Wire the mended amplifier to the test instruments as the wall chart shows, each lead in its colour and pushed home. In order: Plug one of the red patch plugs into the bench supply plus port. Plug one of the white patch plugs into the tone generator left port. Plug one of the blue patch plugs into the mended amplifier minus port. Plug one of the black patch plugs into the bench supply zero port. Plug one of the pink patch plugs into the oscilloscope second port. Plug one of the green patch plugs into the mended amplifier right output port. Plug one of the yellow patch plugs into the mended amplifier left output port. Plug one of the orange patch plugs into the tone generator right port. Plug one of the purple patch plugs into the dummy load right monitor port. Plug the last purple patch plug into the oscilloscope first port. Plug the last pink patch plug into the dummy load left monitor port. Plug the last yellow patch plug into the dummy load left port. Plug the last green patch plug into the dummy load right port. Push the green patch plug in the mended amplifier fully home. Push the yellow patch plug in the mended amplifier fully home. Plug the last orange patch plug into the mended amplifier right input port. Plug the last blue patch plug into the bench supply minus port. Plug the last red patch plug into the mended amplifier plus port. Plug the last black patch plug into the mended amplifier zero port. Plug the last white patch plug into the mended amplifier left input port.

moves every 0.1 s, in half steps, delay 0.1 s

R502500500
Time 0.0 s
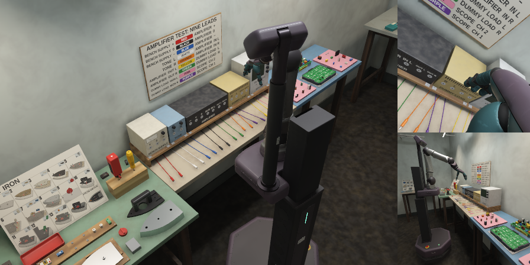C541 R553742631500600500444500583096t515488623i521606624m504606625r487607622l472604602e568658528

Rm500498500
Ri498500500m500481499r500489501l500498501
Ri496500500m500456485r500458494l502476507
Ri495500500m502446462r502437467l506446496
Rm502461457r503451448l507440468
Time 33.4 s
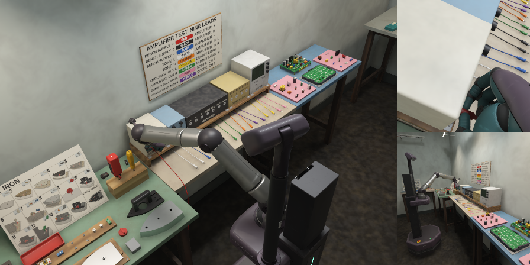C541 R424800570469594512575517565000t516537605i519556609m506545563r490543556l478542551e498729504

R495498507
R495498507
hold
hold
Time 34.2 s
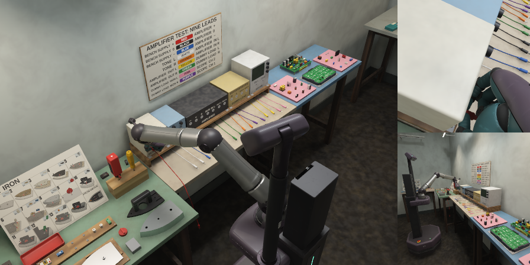C541 R423800571469594512574517565000t516537606i518556609m506545562r490543556l478542551e497729505

R492494503
R490496501
hold
R492498503
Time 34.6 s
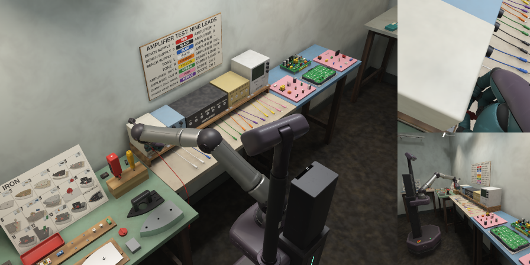C541 R423800571469594512574517565000t516537605i518556609m506545562r490543556l478542551e497730505

R497498506
hold
hold
hold
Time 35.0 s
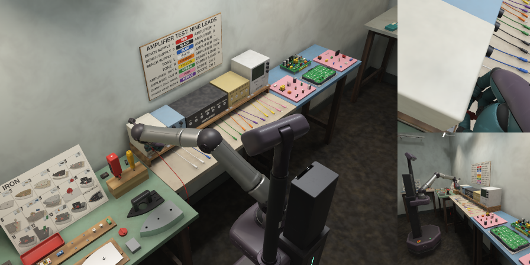C541 R423800571469594512574517565000t516537606i518556609m506545562r490543556l478542551e497729505

hold
R500496502
R504496501
hold
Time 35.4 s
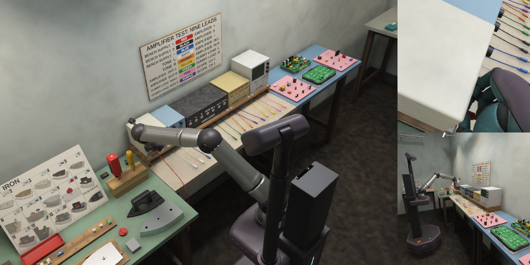C541 R423800571468594512574517565000t516537606i518556609m506545562r490543556l478542551e497729505

R504496501t503514492i503485490
Rt501505497i501494497
Rt500499500i500501500
Rt499497500i499503500
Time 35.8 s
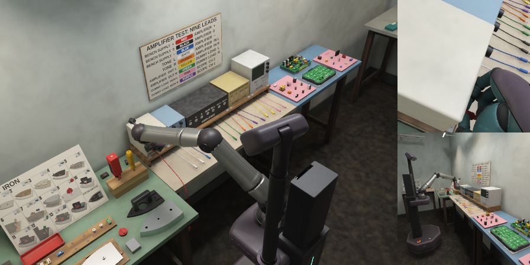C541 R423800571468594512574517565000t516537606i519556609m506545562r490543556l478542551e498729504

Rt500495501i499505500
Rt501493500i499508499m500499505r500499502l501498502
Rt501496500i499505499m500499506r500498506l500499503
Rt501499500m500500507r500500505l501498506
